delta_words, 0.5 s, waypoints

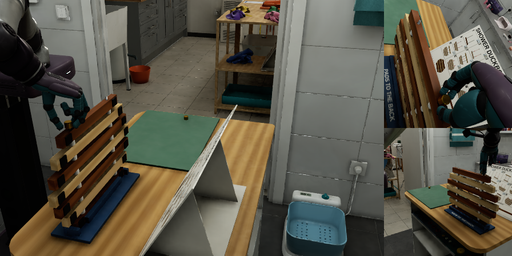R -288 390 831, 0 100 1, 85 0 52, 18, tips 15 30 124, 24 62 126, 6 63 125, -10 40 66, -21 39 59. Base. Camera 689, 0 44 90, 100 0 0

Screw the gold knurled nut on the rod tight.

R up 1 away 2 cw 44 close 18t500509498i499491499m500493499r500500499l500500499 B500500500
